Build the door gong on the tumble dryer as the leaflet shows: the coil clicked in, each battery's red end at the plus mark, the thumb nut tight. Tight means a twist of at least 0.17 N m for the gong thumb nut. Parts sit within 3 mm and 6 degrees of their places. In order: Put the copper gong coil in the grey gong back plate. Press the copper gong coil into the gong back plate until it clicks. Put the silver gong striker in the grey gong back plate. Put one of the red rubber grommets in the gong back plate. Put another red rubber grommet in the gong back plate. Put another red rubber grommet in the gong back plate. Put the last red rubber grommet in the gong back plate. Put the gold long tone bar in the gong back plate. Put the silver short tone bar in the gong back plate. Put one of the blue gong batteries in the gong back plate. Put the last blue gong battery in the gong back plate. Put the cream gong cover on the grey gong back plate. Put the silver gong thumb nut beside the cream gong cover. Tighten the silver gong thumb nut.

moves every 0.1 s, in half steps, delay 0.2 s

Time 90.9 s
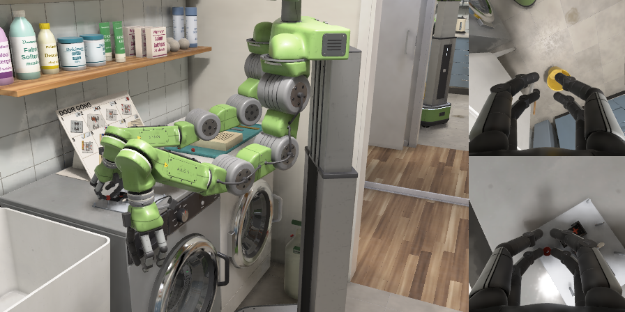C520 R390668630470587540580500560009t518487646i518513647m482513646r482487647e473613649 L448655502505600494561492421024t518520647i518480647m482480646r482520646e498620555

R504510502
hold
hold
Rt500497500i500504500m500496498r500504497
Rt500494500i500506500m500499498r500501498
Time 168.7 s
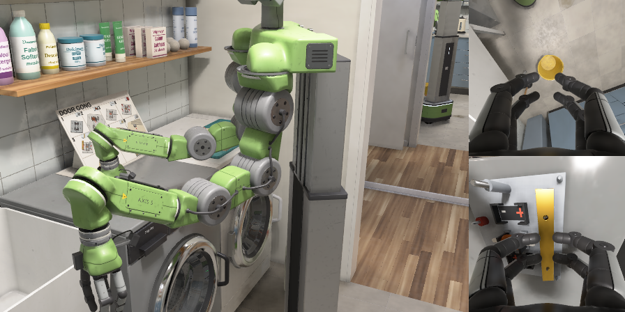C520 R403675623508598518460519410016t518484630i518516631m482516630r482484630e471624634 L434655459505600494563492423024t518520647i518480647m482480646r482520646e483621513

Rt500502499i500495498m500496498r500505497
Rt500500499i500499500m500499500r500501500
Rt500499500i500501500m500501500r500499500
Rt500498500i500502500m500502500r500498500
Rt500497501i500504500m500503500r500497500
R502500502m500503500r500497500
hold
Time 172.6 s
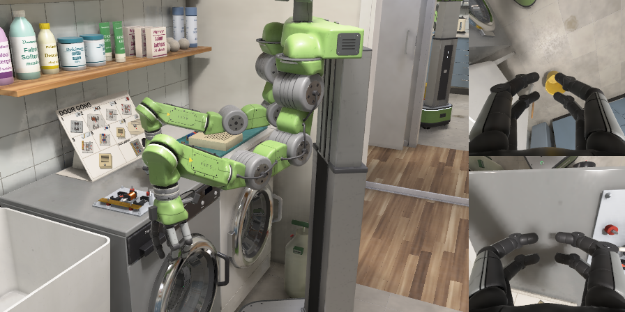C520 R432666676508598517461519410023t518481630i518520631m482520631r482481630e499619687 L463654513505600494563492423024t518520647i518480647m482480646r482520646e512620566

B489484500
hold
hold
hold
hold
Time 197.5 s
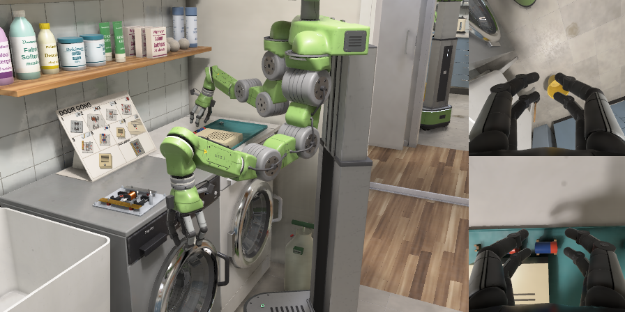C520 R455661833470594516546500589058t518463646i518537647m482537647r482464647e515607758 L470655525505600494563492423024t518520647i518480647m482480646r482520646e518621578

hold
R502516498
R502532498498498500500
R502536498
R502526498500500502500
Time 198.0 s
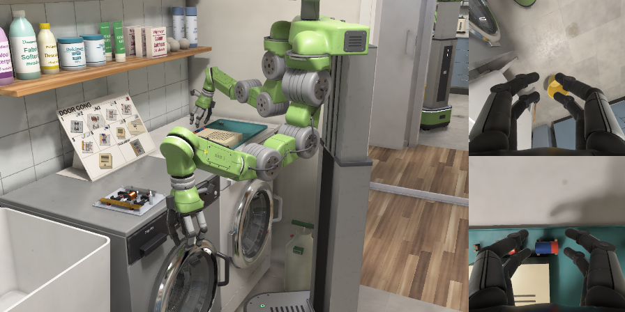C520 R455664833470594516545500589058t518463646i518537647m482537647r482464647e515607758 L470655525505600494563492423024t518520647i518480647m482480646r482520646e518621578

R502516498
hold
hold
hold
Rt500503500i500497500m500497500r500503500
Rt500505500i500495500m500495500r500505500
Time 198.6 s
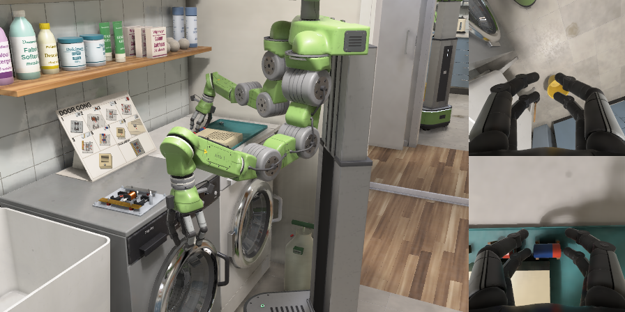C520 R455669833469594515545501589058t518463646i518537647m482537647r482464647e515610758 L470655525505600494563492423024t518520647i518480647m482480646r482520646e518621578

Rm500495500r500505500
Rt500505500i500495500m500495500r500505500
Rt500501500i500499500m500499500r500501500
Rt500509498i500486497m500486497r500514497
Rt500520494i500471490m500470490r500530490
Rt500528489i500460482m500458481r500542481
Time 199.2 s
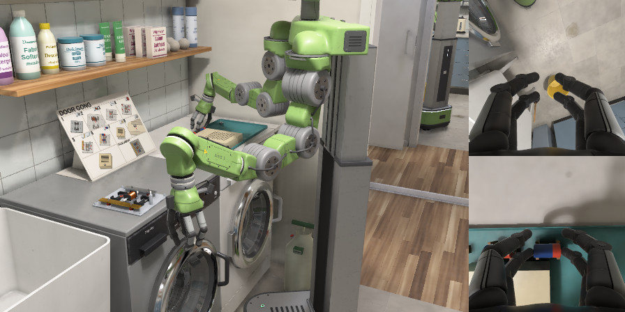C520 R455669833469594515545500589047t518469646i518532647m482532647r482469647e515610758 L470655525505600494563492423024t518520647i518480647m482480646r482520646e518621578

Rt500494502i500508503m500498500r500501500
hold
hold
Rm500497500
Rr500503500
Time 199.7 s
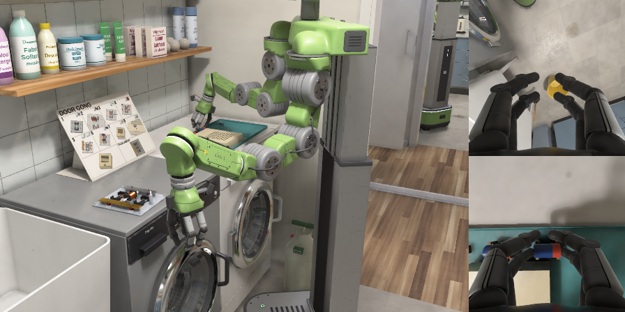C520 R455669833469594515545500589023t518478645i518517644m482531647r482469647e515610758 L470655525505600494563492423024t518520647i518480647m482480646r482520646e518621578

Rm500496500r500504500
Rm500495500
hold
Rm500495499r500505499
Rm500494499
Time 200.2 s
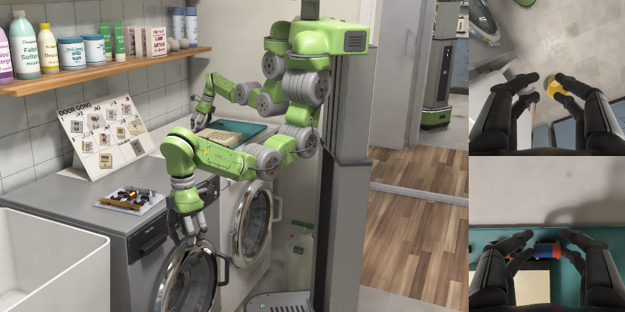C520 R455668833469594515545500589040t518472646i518528647m482531647r482469647e515610758 L470655525505600494563492423024t518520647i518480647m482480646r482520646e518621578

Rr500506499
R502496500m500494499
R502480500r500507499
R502462498m500493499e498494500 Le498498500
R499448490r500507498e499490494
R495450475m500492498r500508498e498488486
R485466448e499500468
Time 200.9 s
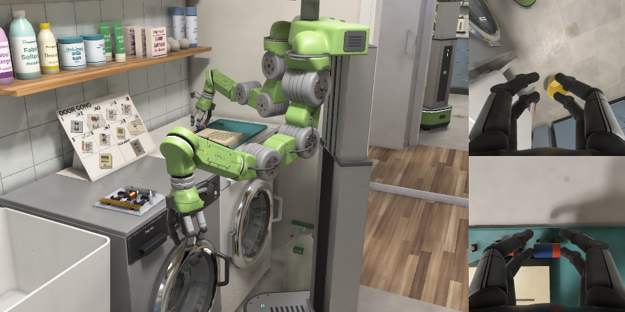C520 R455665833469594515545500589040t518472646i518528647m482530647r482470647e515609758 L470654525505600494563492423024t518520647i518480647m482480646r482520646e518620578

R476484421r500508498
R470492402500498500500m500491498
R467492394r500509498
R467494392
R467494392e504524446 Le498498500
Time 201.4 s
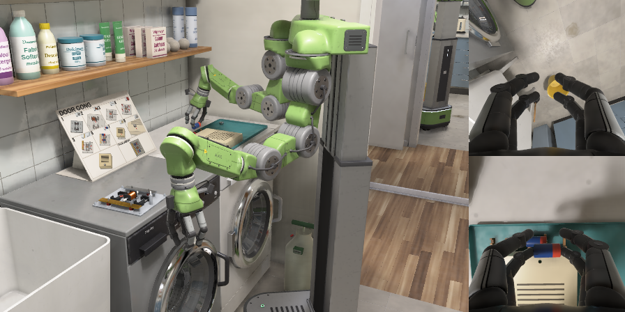C520 R449657814469594516544500590040t518472646i518528647m482530647r482470647e516611747 L470655525505600494563492423024t518520647i518480647m482480646r482520646e518620579

R465494392498498500500m500490498e501526450 Le498496500
R465494392r500510498
R465494392498498500500m500490497
R467496392m500489497
R467496392
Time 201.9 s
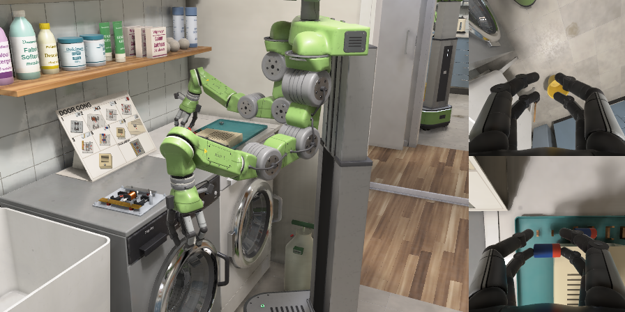C520 R439656785469594516544500590040t518472646i518528647m482530647r482470647e518617732 L470655525505600494563492423024t518520647i518480647m482480646r482520646e518620579

R467498392498498500500r500511498
R467498392
R467498394m500489497
R467498394498498500500m500488497r500512497
R469500394
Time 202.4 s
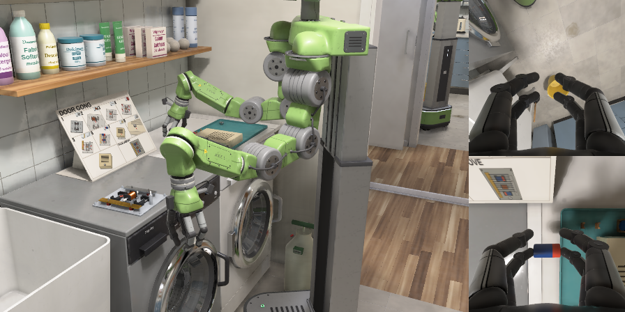C520 R431655759469594515543500590040t518472646i518528647m482530647r482470647e519619722 L470655525505600494563492423024t518520647i518480647m482480646r482520646e518620579

R469500394
R467498394r500513497
R467498394m500488498
R467500394498498500500m500487498
R467500394r500514497
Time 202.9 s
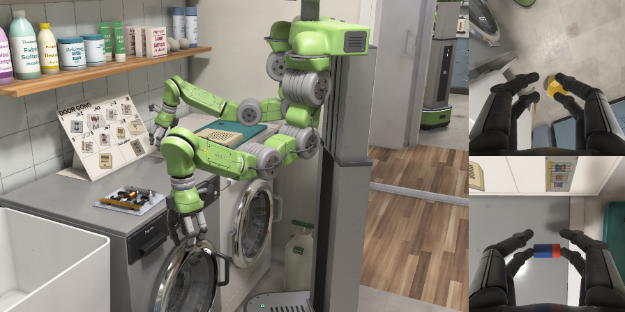C520 R421655727469594515542500591040t518472646i518528647m482530646r482470647e515619714 L470655525505600494563492423024t518520647i518480646m482480646r482520646e518620579

R467498394500498502500m500487497
R469500394
R469500394498498502500m500486497r500514497
R467500396
R467502396498498502500r500515497
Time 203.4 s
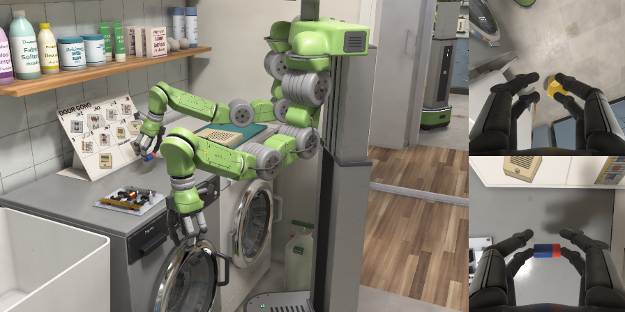C520 R412656698469594515542499591040t518472646i518528647m482530647r482470647e505617705 L470655525505600494563492423024t518520647i518480647m482480646r482520646e519620579

R467504396m500486496
R469504396m500485496
R469502398498498502500r500515496
R470502404
R475502415498498502500r500516496
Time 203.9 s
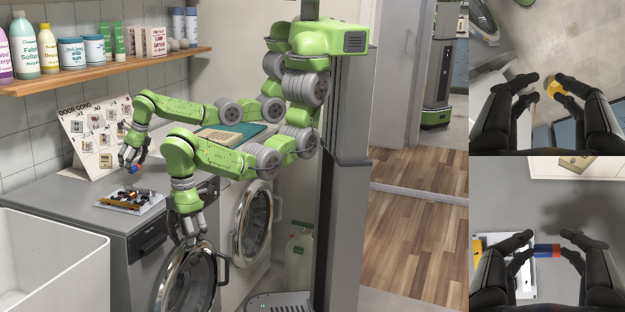C520 R402657669469594514541500591040t518472646i518528647m482530647r482470647e494612691 L470655525505600494563492423024t518520647i518480647m482480646r482520646e519620579

R478502427m500485496
R480500442498498502500
R485500452m500484496
R490510465
R492520477m500484495r500517495
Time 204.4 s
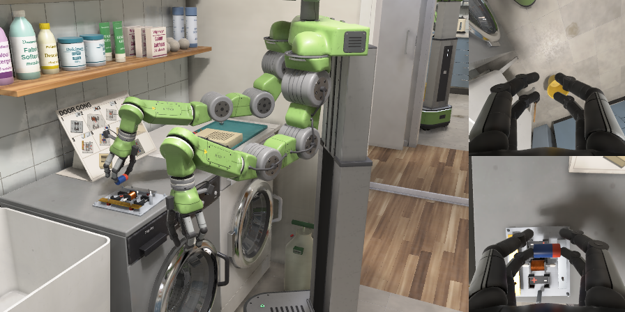C520 R396658650469594514540500592040t518472646i518528647m482530647r482470647e484604678 L470655525505600494563492423024t518520647i518480647m482480646r482520646e519620579

R497530492
R500532500
R502520504m500483495
hold
R504498502
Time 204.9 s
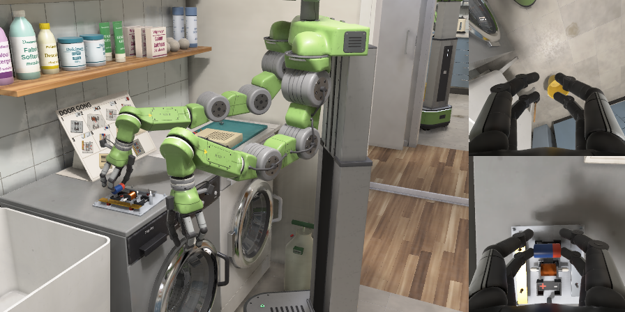C520 R394665643469594513540500592040t518472646i518528647m482530647r482471647e481603674 L470655525505600494563492423024t518520647i518480647m482480646r482520646e519620579

Rm500482495
Rr500517495
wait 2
Rm500481495
Rr500518495
R503498506
hold
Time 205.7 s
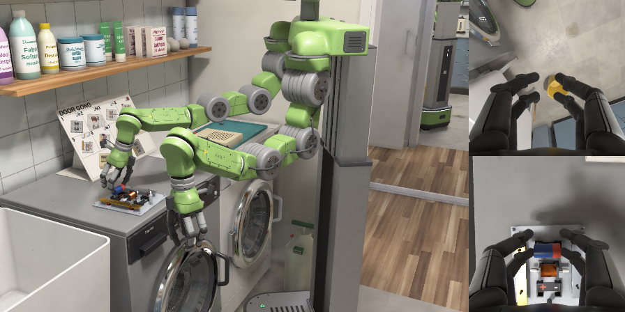C520 R394665643468594513540501592040t518472646i518528647m482530647r482471647e481604675 L470655525505600494563492423024t518520647i518480647m482480646r482520646e519620579

R503496506m500480495
hold
hold
R504498502496500502500
R504500502492500503500r500519495
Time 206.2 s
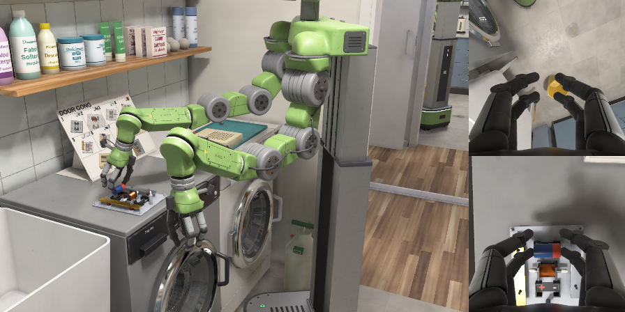C520 R394665644468594513540501592040t518472646i518528647m482530647r482471647e481604675 L470655525505600494563492423024t518520647i518480647m482480646r482520646e519620579

R504502504489500505500m500479495
R503498506489500505500
R505498507489500505500
R506500505489500505500m500479494
R504506502
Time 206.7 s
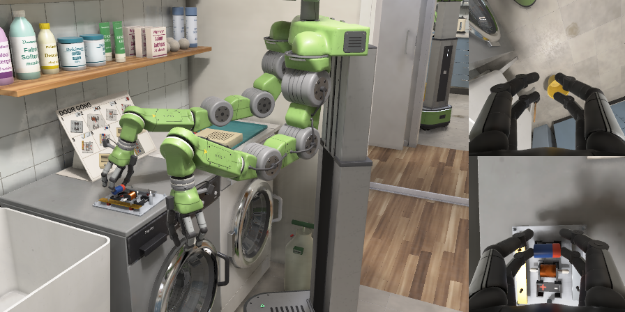C520 R394665644465594506539509591040t518472646i518528647m482530647r482471647e484608678 L470655525505600494563492423024t518520647i518480647m482480646r482520646e519620579

R502510502
hold
Rm500478494r500520495
R504498504
R505498509m500478493
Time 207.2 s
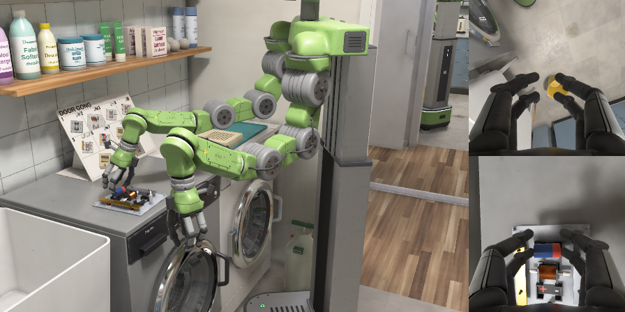C520 R395667644464593502539513591040t518472646i518528647m482530647r482471647e486612680 L470655525505600494563492423024t518520647i518480646m482480646r482520646e519620579

hold
R504498502502500498500r500521494
R500500498511500495500
R499502494517500492500
R499502494515500494500
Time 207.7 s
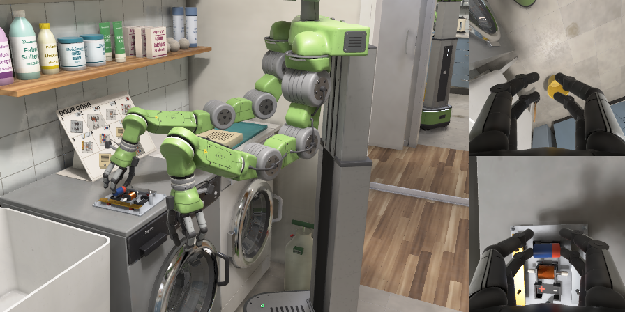C520 R395667645464593503539512591040t518472646i518528647m482529647r482470647e486612680 L470655525505600494563492423024t518520647i518480647m482480646r482520646e519620579

R500504496508498497500r500522494
R502506498506500499500
R504506500504500498500m500478493r500522493
R504502502
Rr500523493
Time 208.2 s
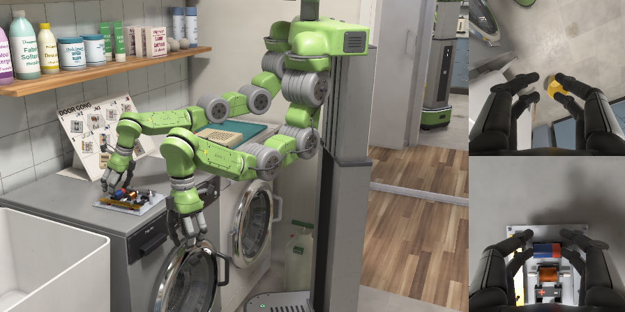C520 R394669644469594514539499592040t518472646i518528647m482529647r482470647e481605675 L470655525505600494563492423024t518520647i518480647m482480646r482520646e519620579

hold
R502498502
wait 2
Rt500497500i500504499m500481493r500520493
Rt500491500i500509500m500487495r500514495
Rt500489500i500511500m500491496r500510496
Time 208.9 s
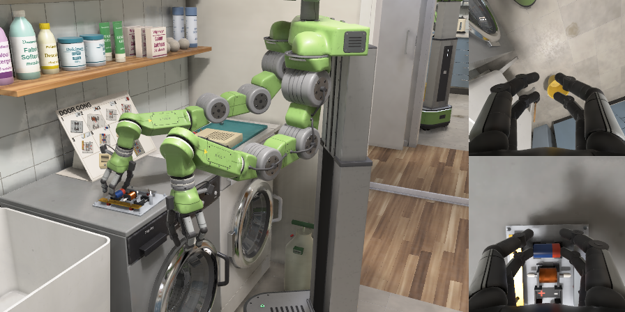C520 R394670644469594514539499592040t518472646i518528647m482529647r482470647e480604674 L470655525505600494563492423024t518520647i518480647m482480646r482520646e519620579

Rt500492500m500492497r500508497
Rm500494498r500506498
Rm500495498r500505498
Rm500497499r500503499
Rm500499499r500501499
Rm500500501r500499500
Rm500501501r500498500
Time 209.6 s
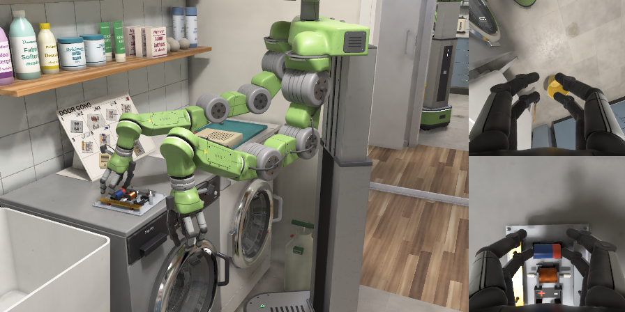C520 R394670644469594514539499592062t518461646i518539647m482531645r482470645e481604674 L470655525505600494563492423024t518520647i518480647m482480646r482520646e519620579

Rm500503501r500497501
Rm500504501r500495501
Rm500506501r500494501
Rm500505501r500494501
Rm500504500
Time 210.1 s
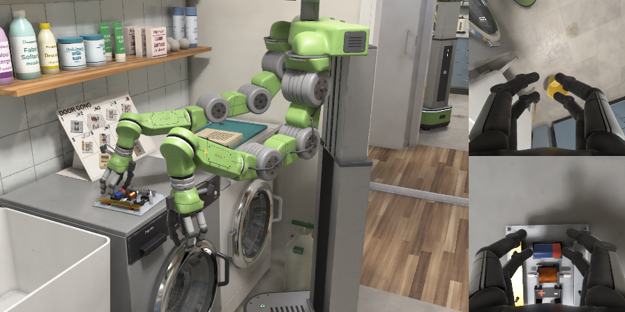C520 R394670644469594514539499592063t518461646i518539647m482534646r482466646e481604674 L470655525505600494563492423024t518520647i518480647m482480646r482520646e519620579

hold
hold
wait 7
R504496502
R504480502
R502464502
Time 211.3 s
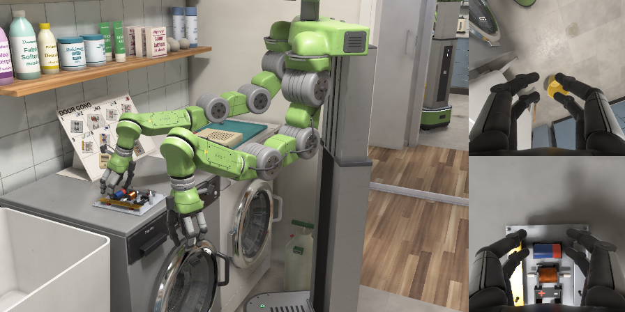C520 R394670644469594514539499592063t518461646i518539647m482539647r482461647e480604674 L470655525505600494563492423024t518520647i518480647m482480646r482520646e519620579

R502456502
R504460502
R504476502
hold
hold
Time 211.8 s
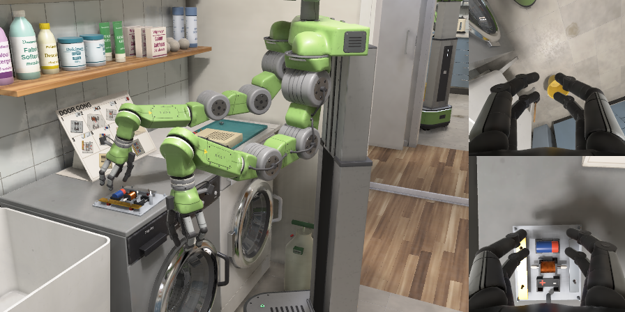C520 R394661643469594514539499592063t518461646i518539647m482539647r482461647e481602674 L470655525505600494563492423024t518520647i518480647m482480646r482520646e519620579

hold
hold
R506498517t500502500i500497500m500497500r500503500
R512498536t500511499i500485498m500485498r500515498
R518498556t500503500i500496500m500496500r500504500
R523498571t500499500i500501500m500501500r500499500
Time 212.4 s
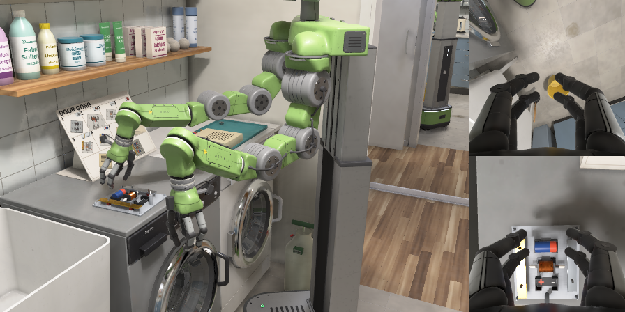C520 R395661645469594514539499592060t518462646i518538647m482538646r482462647e481602675 L470655525505600494563492423024t518520647i518480647m482480646r482520646e519620579

R529500590500502500500
R531500604i500504500
R533500608
R534500610
R534500610502502498500
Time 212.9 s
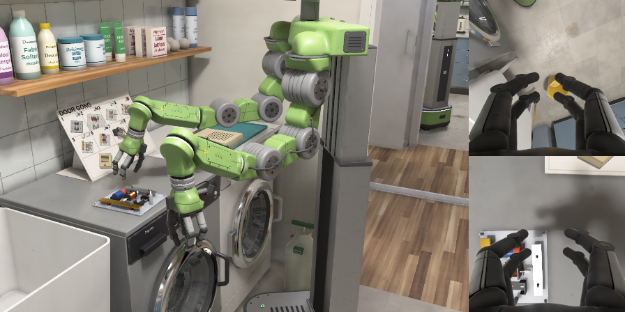C520 R401661667468594513540500592057t518463646i518536646m482536646r482464646e491612687 L470655525505600494563492423024t518520647i518480647m482480646r482520646e519620579

R532500610
R532500610
R532500610
R534500612
R534500610500502500500
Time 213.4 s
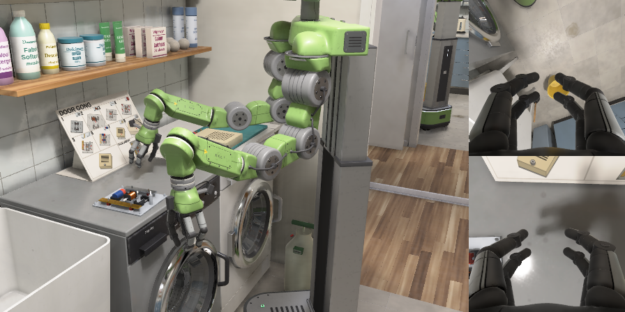C520 R410661696469594514540500592058t518463646i518537646m482536646r482464646e502619702 L470655525505600494563492423024t518520647i518480647m482480646r482520646e519620579

R534500610
R532500610502502498500
R532498610502502498500
R532498610
R533500608500502500500
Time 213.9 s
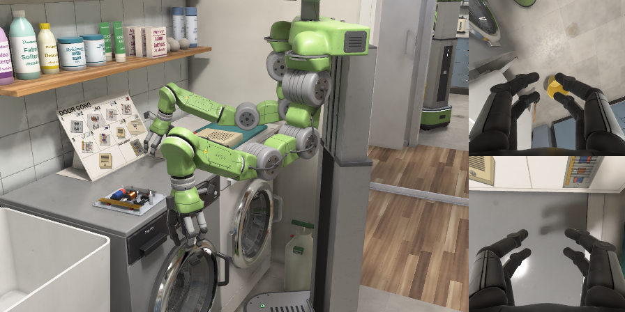C520 R419661725469594514541500591058t518463646i518537646m482536646r482464646e512622712 L470655525505600494563492423024t518520647i518480647m482480646r482520646e519620579

R535500608
R535498608502502500500
R533500608
R533500608
R533498608500502500500
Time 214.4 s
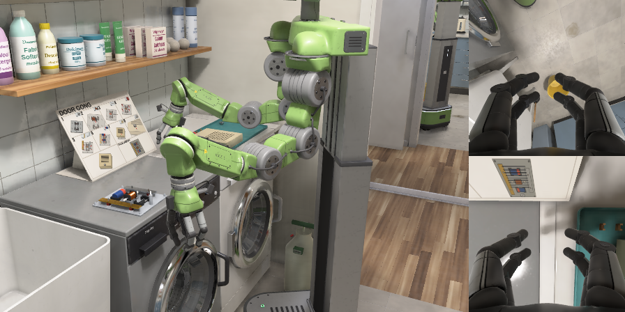C520 R427661754469594514542500591058t518463646i518537646m482536646r482464646e517623720 L470655525505600494563492423024t518520647i518480647m482480646r482520646e519620579

R533498606
R535500606
R533498604502502500500
R531498600
R529500590
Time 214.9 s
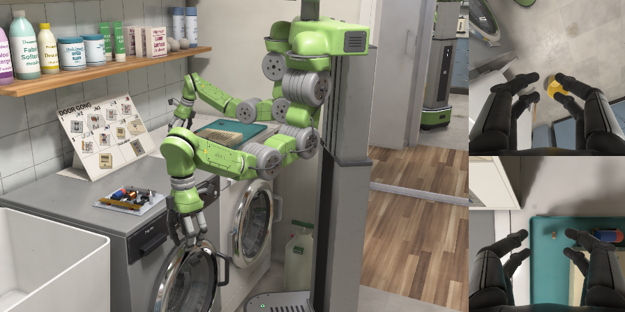C520 R435661780469594514543501590058t518463646i518537646m482536646r482464646e516622730 L470655525505600494563492423024t518520647i518480647m482480646r482520646e519620579

R525498581
R521498567
R518498556502502500500
R516498542
R513498532
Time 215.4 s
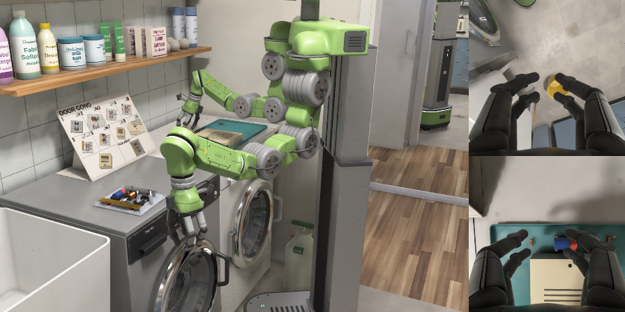C520 R442661804469594515543500590058t518463646i518537646m482536646r482464646e514619741 L470655525505600494563492423024t518520647i518480647m482480646r482520646e519620579

R509498525
R508498521
R505498513
hold
hold
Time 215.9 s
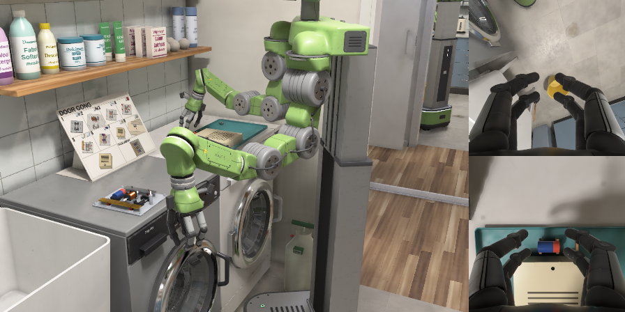C520 R444661812469594515544500590058t518463646i518537646m482536646r482464646e514617746 L470655525505600494563492423024t518520647i518480647m482480646r482520646e518620579

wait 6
R502500496
hold
hold
hold
R502516500498502500500
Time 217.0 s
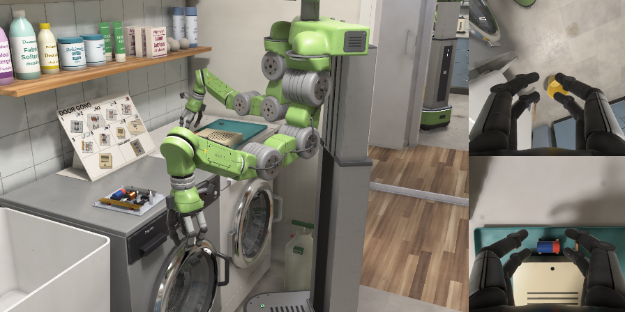C520 R444661812469594516544500590058t518463646i518537646m482536646r482464646e514617746 L470655525505600494563492423024t518520647i518480647m482480646r482520646e518620579

R504534502498504500500
R504538504
R504530502
R502516500
hold
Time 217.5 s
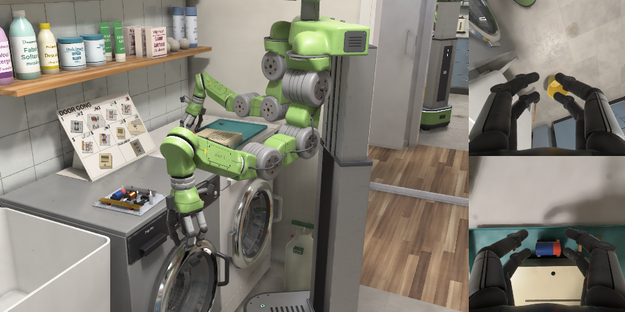C520 R444666812470594515545500589058t518463646i518537646m482536646r482464646e514619746 L470655525505600494563492423024t518520647i518480647m482480646r482520646e518620579

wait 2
Rt500502500i500497500m500497500r500503500
Rt500505500i500495500m500495500r500505500
hold
Rt500505500i500495500m500495500r500505500
Rt500504500i500496500m500496500r500504500
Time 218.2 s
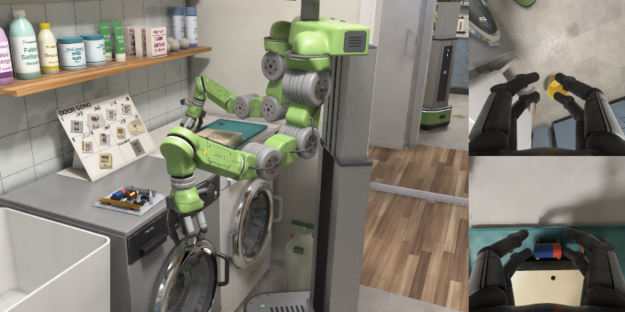C520 R444669812470594515545500589054t518465646i518535646m482534646r482466646e514620745 L470655525505600494563492423024t518520647i518480646m482480646r482520646e518620579

Rt500504499i500494499m500494499r500506499
Rt500514496i500479494m500478494r500522494
Rt500524492i500465486m500463486r500537486
Rt500522492i500468486m500462484r500538484
Rt500489504i500516505m500499501r500501501
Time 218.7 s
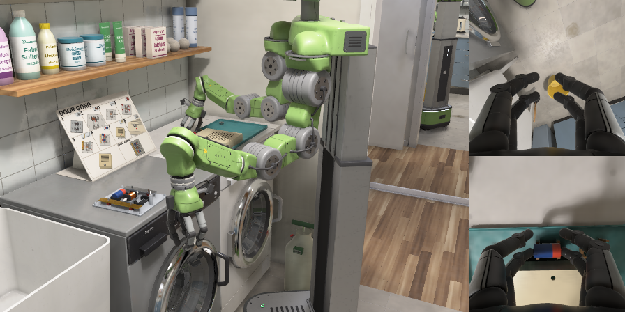C520 R444669812470594515545500589035t518473645i518525645m482530646r482470646e514620745 L470655525505600494563492423024t518520647i518480647m482480646r482520646e518620579

Rm500499501
hold
Rm500497500
Rm500496500r500503499
hold
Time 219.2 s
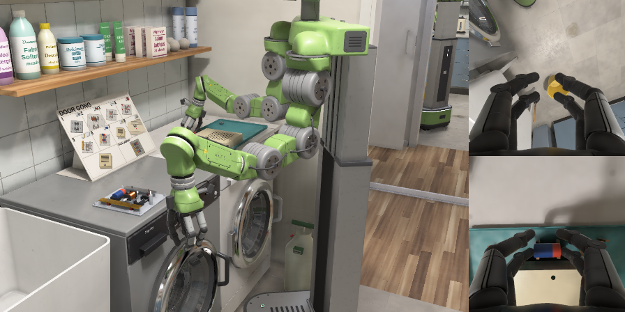C520 R445668812470594515545500589036t518473646i518525646m482531647r482469647e514620745 L470655525505600494563492423024t518520647i518480647m482480646r482520646e518620579

Rm500495499r500504499
hold
Rm500494499r500505499
R502500500
R502498500m500494499r500506499
R502482500
R502462498500502500500m500493499
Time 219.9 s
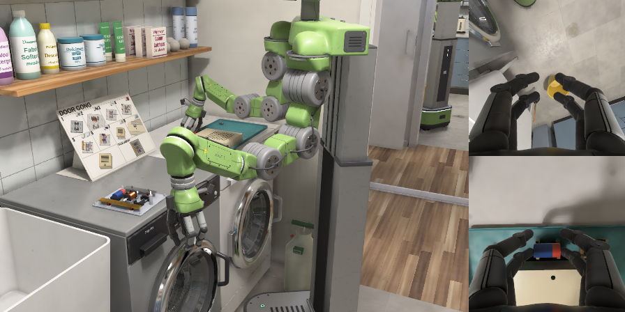C520 R445669812470594515545500589041t518471647i518528646m482530647r482469647e514620745 L470655525505600494563492423024t518520647i518480647m482480646r482520646e518620579

R501448490500506500500r500507499
R499448476498510500500r500507498
R495462449498524498500m500492498r500508498
R492476423498538498500
R488484402498546498500
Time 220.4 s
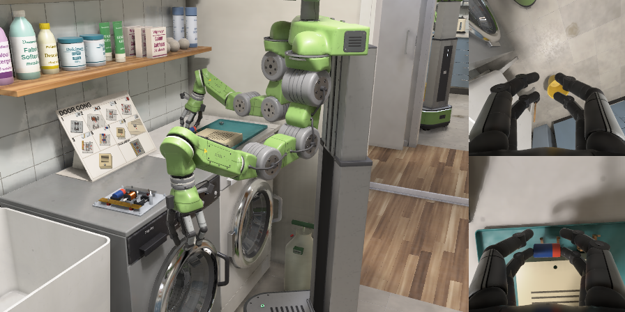C520 R444660810470594516549501587041t518471647i518528646m482530647r482469647e514618744 L470655525505600494563492423024t518520647i518480647m482480646r482520646e519620579

R487484392498552498500r500508498
R488484388498554498500m500491498r500509498
R488486388496554498500
R486486388494554497500
R486488388494554497500m500490498r500510498
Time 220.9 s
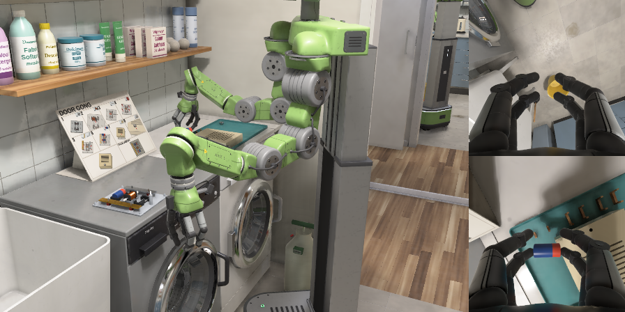C520 R442655785480595526581500559041t518471647i518529646m482530647r482470647e515620730 L470655525505600494563492423024t518520647i518480647m482480646r482520646e518620579

R486490388496554498500
R486492388496554498500
R488494390496556500500
R488496390494556499500m500489498r500511498
R488498388494554499500
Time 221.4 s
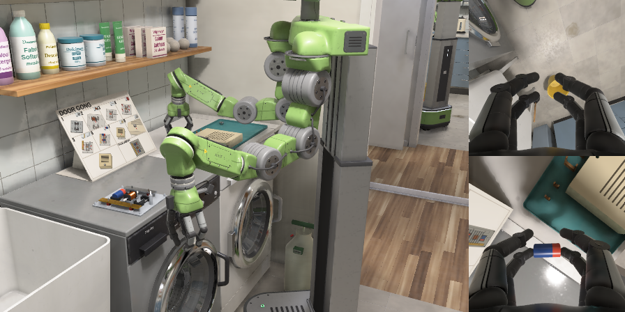C520 R438652755495596529599501513041t518471647i518529646m482530647r482470647e511618719 L470655525505600494563492423024t518520647i518480647m482480646r482520646e518620579

R486498390496554500500m500489497
R486498390496554500500m500488497r500512498e465464468
R488498390496554502500
R490500390496554502500
R489502392496554502500m500488497
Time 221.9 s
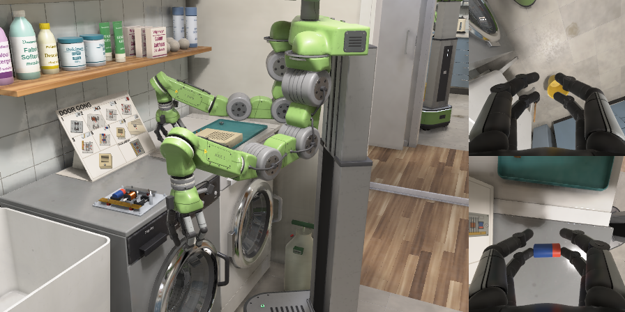C520 R435651729508596526595501468041t518471647i518529646m482530647r482470647e503611711 L470655525505600494563492423024t518520647i518480647m482480646r482520646e519620579

R487500392496554504500r500513497e467462466 Le498502500
R489502392496554504500e470474465
R489502392496554504500m500487497e468488462
R489506392496554504500r500514497e468496462
R487506392495552506500e470498461
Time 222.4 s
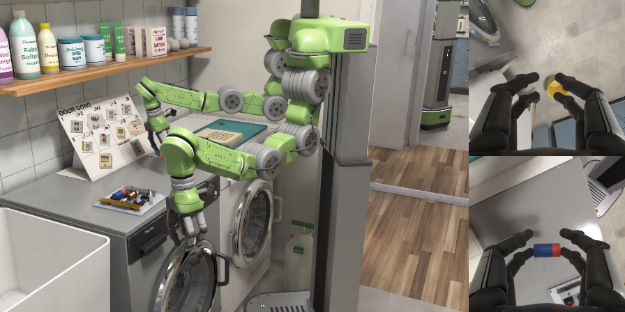C520 R431652696518597516563501423041t518471647i518529646m482530647r482470647e495603701 L470655525505600494563492423024t518520647i518480646m482480646r482520646e519620579

R489508394495552506500e472504459 Le498498498
R489510394498554504500m500486497
R489512394498554504500r500515497e472512457 Le498496500
R489512398497552506500
R490512402497548506500r500515496
